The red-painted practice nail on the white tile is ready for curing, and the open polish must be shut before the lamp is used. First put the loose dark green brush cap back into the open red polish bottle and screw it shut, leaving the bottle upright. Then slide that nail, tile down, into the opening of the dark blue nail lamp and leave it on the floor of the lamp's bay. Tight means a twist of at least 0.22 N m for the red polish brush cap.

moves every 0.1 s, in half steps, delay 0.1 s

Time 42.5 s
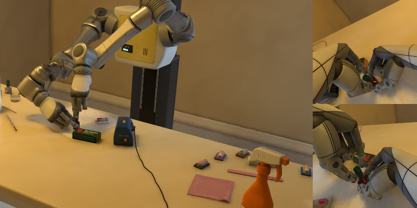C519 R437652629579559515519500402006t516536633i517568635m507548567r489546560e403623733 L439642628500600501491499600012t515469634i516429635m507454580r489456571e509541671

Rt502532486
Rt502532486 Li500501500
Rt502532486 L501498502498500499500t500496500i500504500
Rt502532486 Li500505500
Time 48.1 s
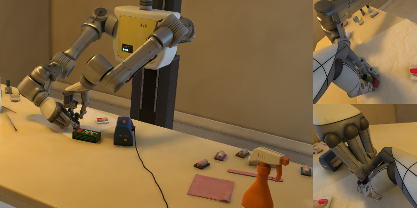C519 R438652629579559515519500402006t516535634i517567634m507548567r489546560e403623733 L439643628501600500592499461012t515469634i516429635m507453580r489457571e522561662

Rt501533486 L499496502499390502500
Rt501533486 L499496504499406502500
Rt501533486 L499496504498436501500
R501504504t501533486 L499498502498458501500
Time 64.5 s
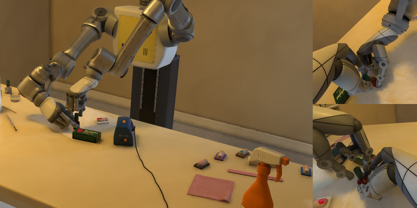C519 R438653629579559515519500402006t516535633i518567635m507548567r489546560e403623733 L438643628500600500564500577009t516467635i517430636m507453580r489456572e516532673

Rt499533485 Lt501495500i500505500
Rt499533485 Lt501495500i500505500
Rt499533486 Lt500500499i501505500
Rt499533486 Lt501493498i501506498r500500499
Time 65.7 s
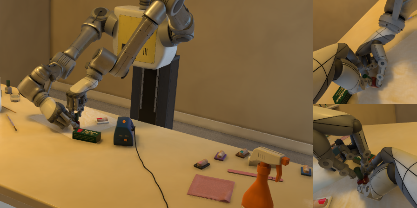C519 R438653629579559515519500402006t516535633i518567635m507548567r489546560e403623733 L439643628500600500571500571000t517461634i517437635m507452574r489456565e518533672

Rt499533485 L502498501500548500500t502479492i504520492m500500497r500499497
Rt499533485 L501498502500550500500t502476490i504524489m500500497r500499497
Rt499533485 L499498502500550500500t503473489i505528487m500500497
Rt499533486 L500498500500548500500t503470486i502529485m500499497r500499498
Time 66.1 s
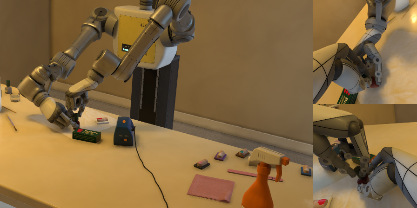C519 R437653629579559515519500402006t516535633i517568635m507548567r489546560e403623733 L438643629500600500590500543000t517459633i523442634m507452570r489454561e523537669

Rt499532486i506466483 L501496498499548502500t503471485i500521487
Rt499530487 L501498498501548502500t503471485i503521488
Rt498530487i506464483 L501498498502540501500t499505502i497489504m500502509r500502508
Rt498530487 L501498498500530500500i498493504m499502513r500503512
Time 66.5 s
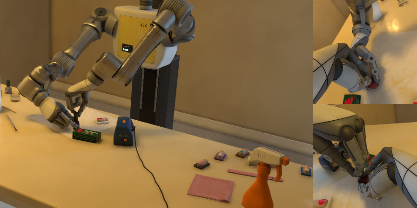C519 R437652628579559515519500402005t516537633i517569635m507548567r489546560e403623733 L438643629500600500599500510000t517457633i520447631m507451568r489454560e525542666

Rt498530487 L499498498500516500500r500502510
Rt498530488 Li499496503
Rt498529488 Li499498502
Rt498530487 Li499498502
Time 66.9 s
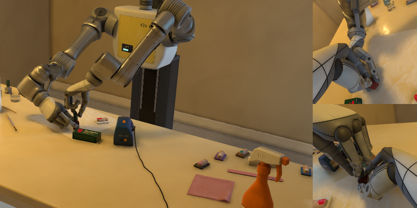C519 R437652628579559515519500402005t516537633i517569635m507548567r489546560e403623733 L438642629500600500600500500000t517461635i519446634m506453580r489456571e524544666

Rt498530487 Lt500497499i499499501
Rt498529487 Lt500500499i499493502
Rt498529487 Lt499506500i498484503
Rt498529487 Lt498512500i497479502
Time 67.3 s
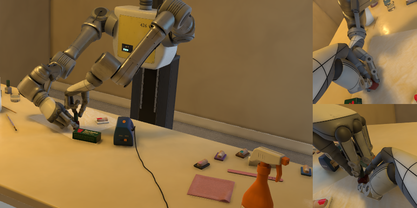C519 R437652628579559515519500402005t516537633i517569635m507548567r489546560e404623733 L438642629500600501600500500000t516462634i519448634m506453581r489456571e524544666

Rt498529487 Li497477501
Rt498531487 L500500500i498484499
Rt498532487 Li500494499
Rt498532487 Li500499500
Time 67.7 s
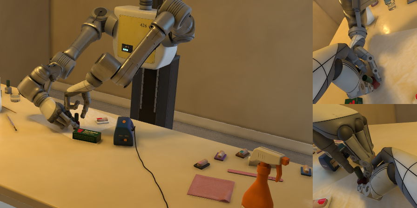C519 R437653629579559515519500402006t516535633i518567635m507548567r489546560e403623733 L438643628500600500600500500019t515473635i516423635m506453581r489456571e524544666

Rt499533486 Li500502500
Rt499533486
Rt499533486
Rt499533486
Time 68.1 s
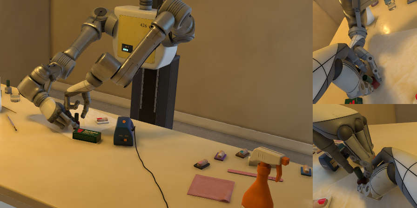C519 R437653629579559515519500402006t516535634i518567635m507548567r489546560e403623733 L438643628500600500600500500019t514474635i516424635m506453580r489456571e524544666

Rt499533486
Rt499533486
Rt499533486 L501496502e499512496
Rt499533486 L501482502e502502499
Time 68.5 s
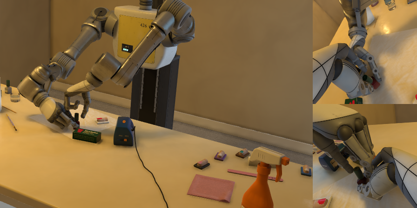C519 R437653629579559515519500402006t516535634i518567635m507548567r489546560e403623733 L438643628500600500600500500019t514474635i516424635m506453580r489456571e524544666

Rt499533486 L501466502498498499500e506492502
Rt499533486 L499450504498490499500e507478506
Rt499533486 L499442502500482500500e507468510
Rt499533486 L499444502500476500500
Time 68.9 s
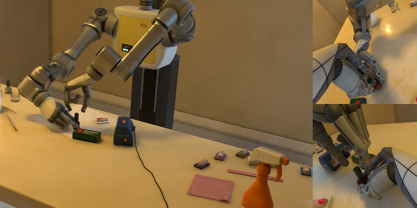C519 R437653629579559515519500402006t516535634i518567635m507548567r489546560e403623733 L438635628500600499600500505019t514474635i516424635m506453580r489456571e527541666

Rt499533486 L501450502500474500500
Rt499533486 L499460502500478500500
Rt499533486 L499470502500482500500
Rt499533486 L499482502
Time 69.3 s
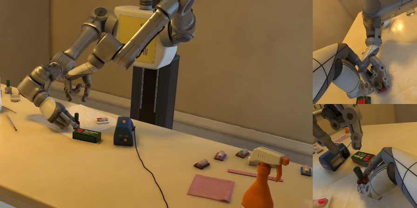C519 R438653629579559515519500402006t516535634i518567635m507548567r489546560e403623733 L438626628500600500598500521019t514474635i516424635m506453580r489456571e528532670

Rt499533486
Rt499533486
Rt499533486
Rt499533486
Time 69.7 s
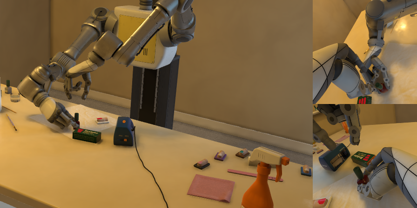C519 R438653629579559515519500402006t516535634i518567635m507548567r489546560e403623733 L438625628500600500597500524019t514474635i516424635m506453580r489456571e527529672

Rt499533486 Lt499503500i500496501m500500503
Rt499533486 Lt498513502i502485503m499496520
Rt499533486 Lt496526501i505474502m499475544
Rt499533486 Lt495528499i505472499m499449549
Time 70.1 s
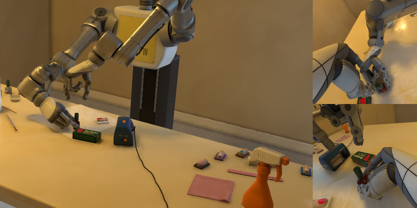C519 R437653629579559515519500402006t516535634i518567635m507548567r489546560e403623733 L438625628500600500597500524032t513482636i517413638m506453593r489456571e527529672

Rt499533486 Lt496524497i503480497m501440533
Rt499533486 Lt498513497i505489497m501464511
Rt499533486 Lm501479501
Rt499533486
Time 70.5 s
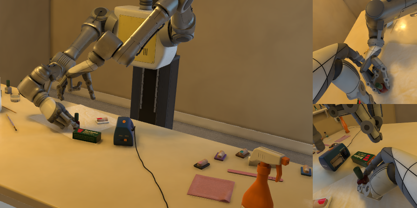C519 R437653629579559515519500402006t516535634i518567635m507548567r489546560e403623733 L438625628500600500597500524101t509509633i524388635m506395636r489456571e527529672

Rt499533486 Lt500498501i501503501m501502500
Rt500533486 Lt501494501i500507501m501510500
Rt500533486 L501500502t501491501i500510501m500511500
Rt500532486 L501502502t502490501i500511500m500509500
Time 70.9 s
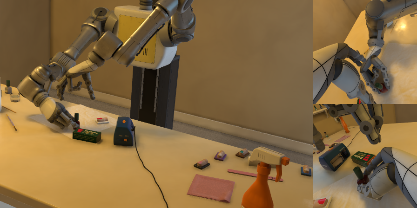C519 R437653629579559515519500402006t516535634i518567635m507548567r489546560e403623733 L438625628500600500597500524096t509507634i525393636m507396636r489456571e527529672

Rt500532486 L499504502500502500500t501493500i500510500m500509500
Rt500533486 L499506502i500510500m500510500
Rt500533486 L499508502500502500500t500498498i500510499m500511499
Rt500533486 L501508502500504500500t501495499i500510499m500511499
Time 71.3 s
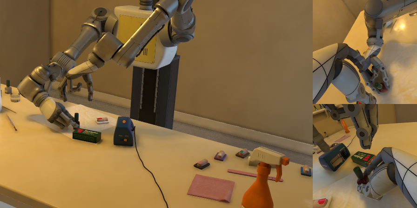C519 R437653629579559515519500402006t516535634i518567635m507548567r489546560e403623733 L438626628500600500597500523074t511498634i525406636m507408636r489456571e527530671

Rt500532486 L501510502500504500500t501492500i500510500m500511500
Rt500532486 L501512502500504500500t502490500i500510500m500511500
Rt500532486 L499514502500504500500t502489500i500511500m500510500
Rt500533486 L499512502500506500500t502489500i500505500m500505500
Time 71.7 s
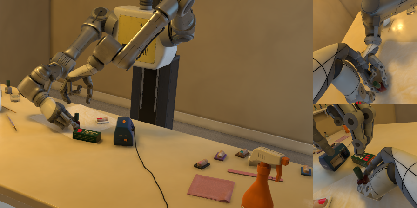C519 R437653629579559515519500402006t516535634i518567635m507548567r489546560e403623733 L438629628500600500598500520052t512488634i525419635m507422635r489456571e527532670

Rt500533486 L501514502500506500500t502489500i500504500m500503500
Rt500532486 L501514502500506500500t502489500i500503500
Rt500532486 L499516502500506500500t500495499i500505499m500504499r500500499
Rt500532486 L499516502500506500500t500501500i501500500m500500501r500500501
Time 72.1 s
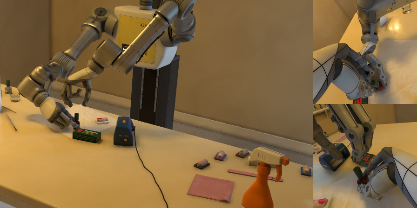C519 R438653629579559515519500402006t516535634i518567635m507548567r489546560e403623733 L439632628500600500599500516033t514475634i525425635m507426635r489456571e528535669

Rt500533486 L501516502500506500500t500500501i500500501m500499500r500500501
Rt500533486 L501514502500506500500t500498500i500499500m499500500r500500501
Rt500532486 L501514502500506500500t501484497i499508498m500507497r500500497
Rt500532486 L499516502500504500500t500498500i500501500m500499500r500500499
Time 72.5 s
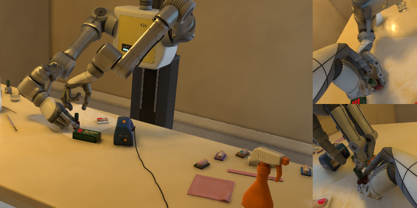C519 R438653629579559515519500402006t516535634i518567635m507548567r489546560e403623733 L439635628500600500599500512031t515474634i526426635m506427635r489456572e528539667

Rt500532486 L499514502500504500500t500495499i500502500m500501500
Rt500533486 L499514502t499506501i500496501m500496501
Rt500533486 L501514502t499503501m500498501r500500501
Rt500532486 L501512502
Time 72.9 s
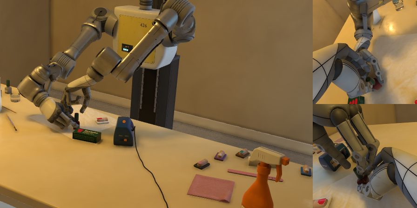C519 R437653629579559515519500402006t516535634i518567635m507548567r489546560e403623733 L439639628500600500600500509026t515470633i525428635m507428635r489456571e527542666

Rt500532486 L499510502
Rt500532486 L499508502
Rt500532486 L499508504
Rt500532486 L501508502
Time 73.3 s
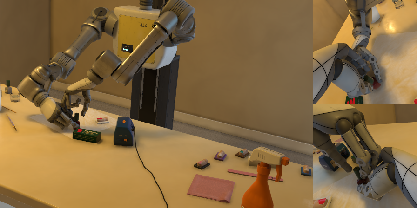C519 R437653629579559515519500402006t516535633i518567635m507548567r489546560e403623733 L439641628500600500600500509029t515472634i525426635m507426635r489456571e527544665

Rt501532486 L501506502
Rt501533486 L499504502
Rt501532486
Rt501532486
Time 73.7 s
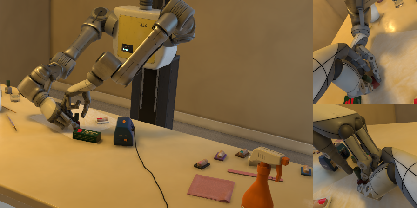C519 R438653629579559515519500402006t516535634i518567635m507548567r489546560e403623733 L439643629500600500600500509029t515472634i525426635m507426635r489456571e527545665

Rt501532486
Rt501532486 L501498502
Rt501532486
Rt501532486
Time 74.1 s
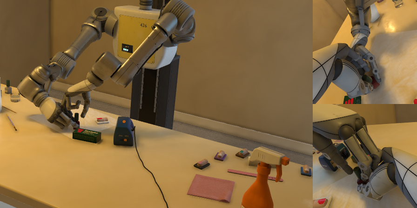C519 R437653629579559515519500402006t516535633i518567635m507548567r489546560e403623733 L439643629500600500600500509029t515472634i525426635m507426635r489456571e527545665

Rt501532486
Rt501532486 Lt501496500i500502500m500504500
Rt501532486 Lt501494500i500504500m500505500
Rt501532486 Lt501494500m500505500
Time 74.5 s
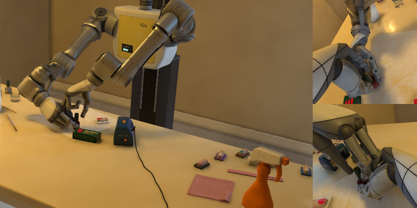C519 R437653629579559515519500402006t516535633i518567635m507548567r489546560e403623733 L439643629500600500600500509026t515470634i525427635m507428636r489456571e527545665

Rt501532486 Lt501495500i500504500m500506500
Rt501532487 Lt501496500i500504500m500505500
Rt501532487 Lt501496500i500504500m500506500
Rt501532486 Lt501496500i500505500m500506500
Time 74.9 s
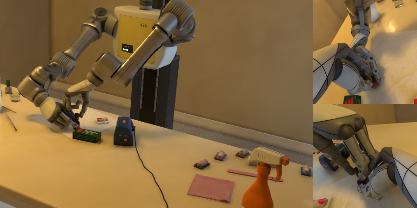C519 R437653629579559515519500402006t516535634i518567635m507548567r489546560e403623733 L439643629500600500600500509014t516464634i525433635m507435636r489456571e527545665

Rt501533486 Lt500501500i500505500m500501500
Rt501533486 Lt500501500i500505500m500500499
Rt501532486 Li500505500
Rt501532486 Li500505500
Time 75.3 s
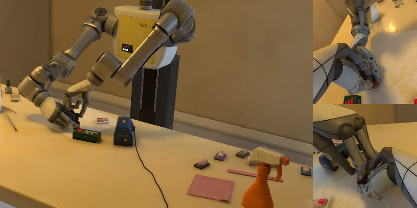C519 R437653629579559515519500402006t516535634i518567635m507548567r489546560e403623733 L439643629500600500600500509011t516465635i525438635m507436636r489456571e527545665

Rt501532486 Li500505500
Rt501533486 Lt501494498i500503499m500502499
Rt501533486 Lt502482495i498507497m500508497r500500497
Rt501532486 Lt503476491i498510495m499511495
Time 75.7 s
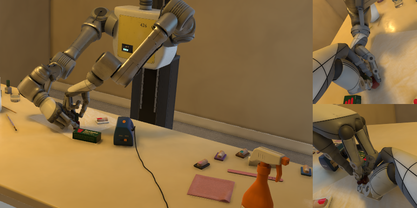C519 R438653629579559515519500402006t516535634i518567635m507548567r489546560e403623733 L439643629500600500600500509008t516463634i526442636m507436635r489456571e527545665

Rt501532487 Lt503474490i497511495m499512494r500500497
Rt501532486 Lt502476490r500500497
Rt502533486 Lt502476491m500513494r500500497
Rt502533486 Lt502476491r500500497
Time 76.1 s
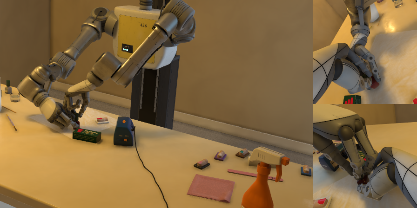C519 R437653629579559515519500402006t516535634i518567635m507548567r489546560e403623733 L439643629500600500600500509004t517461634i525443635m506437635r489456567e527545665

Rt502532486 Lt502476491r500499497
Rt502532487 Lt502476491r500499497
Rt502532486 Lt502476491r500499497
Rt502532486 Lt502476490r500499497
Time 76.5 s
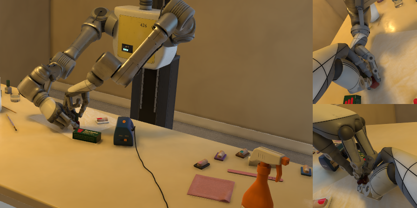C519 R437653629579559515519500402006t516535634i518567635m507548567r489546560e403623733 L439643629500600500600500509004t517461634i525443635m507437635r489455563e527545665

Rt502532486 Lt501476490m499514493
Rt502532486 Lt501476490r500499498
Rt502532486 Lt501476490r500499499
Rt502532487 Lt501476490
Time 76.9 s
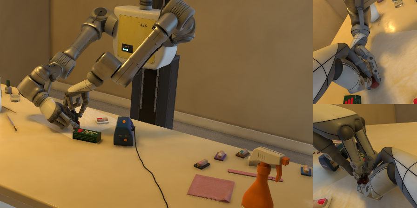C519 R437653629579559515519500402006t516535633i518567635m507548567r489546560e403623733 L439643629500600500600500509004t517461634i525443635m507437635r489454560e527545665

Rt502532487 Lt501476490
Rt502532487 L499498502500504500500t501476490
Rt502532486 L499498502500512500500t501476490
Rt502532486 L499498502500524500500t501476490
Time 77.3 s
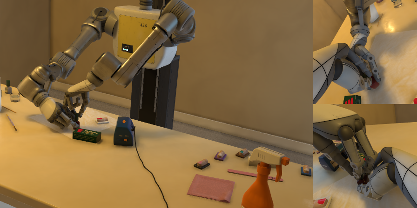C519 R437653629579559515519500402006t516535634i518567635m507548567r489546560e403623733 L439643629500600500600500507004t517461634i525443635m507437635r489454560e527545665

Rt502533486 L499498502500536500500t501476490i498509496e497544489
Rt502532487 L499498502500544500500t501473488i498511495m498516492e500560485
Rt502533486 L502498501500546500500t502470486i497514494m498517491
Rt502532486 L502498501500546500500t502468484i497516493m499518490
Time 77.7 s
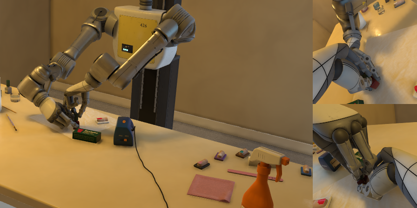C519 R437653629579559515519500402006t516535634i518567635m507548567r489546560e403623733 L439643629500600500598500481003t517459634i525443634m505437635r489454560e528552663

Rt502533486 L501498502500546500500t502469485i497514494m501519490
Rt502533486 L499498502500542500500t501471486i497511495m502520489
Rt502533486 L499498504500534500500t500473487i497509495m500520490e470548497
Rt503533486i506468484 L501498504501524498500t500473487i497510495m501521488
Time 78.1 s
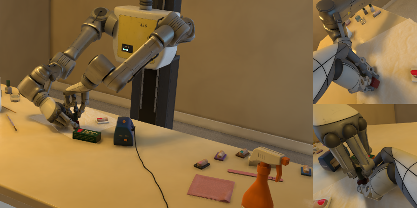C519 R437652629579559515518500402007t516534634i518566635m507548567r489546560e403623733 L439643628500600500588500453000t518456632i525448633m502437635r489454560e524559662

Rt502533486 Lt500473487i497511494m505519489
Rt503533486 Lt499473487i496511495
Rt502534486 Lt499473487m503519490
Rt503534486 Lt499473487
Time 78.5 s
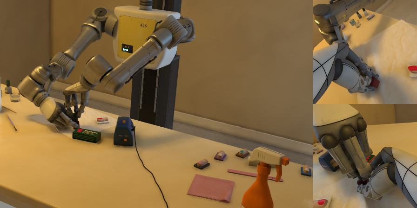C519 R437653628579559515519500402007t516534634i517566634m507548567r489546560e403623733 L439643629500600500584500447000t518456633i524448633m508434636r489454560e522563662

Rt503534485i506469485 Lt498473487m497522489
Rt503534485 Lt499472487
Rt503534485 Lt503484495i500493501m495514494
Rt503534486 Lt504478491
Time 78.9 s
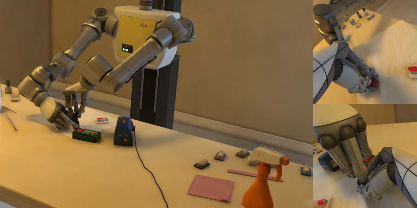C519 R437653628579559515518500402007t516534634i517566634m507548567r489546560e403623733 L439643629501600500585500447000t517458633i523449633m510434636r489454560e522563662

Rt503534486 Lt504479492i500493501
Rt503534486 Lt504482493i500493501m499516493
Rt503534485 Li499493500
Rt503534485 Lt502484493i498493500m499516492
